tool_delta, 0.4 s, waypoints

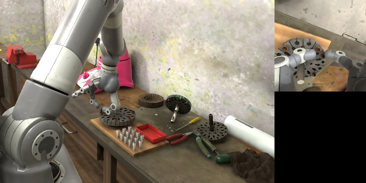R -124 534 1196, -17 98 12, -80 -21 56, 20, tips 0 -23 158, 30 125 157, 0 20 160, -30 125 157. Camera 611, 2 35 94, 100 -5 0

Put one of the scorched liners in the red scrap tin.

R500498504500500500498t500503500i500501500m500498500r500501500
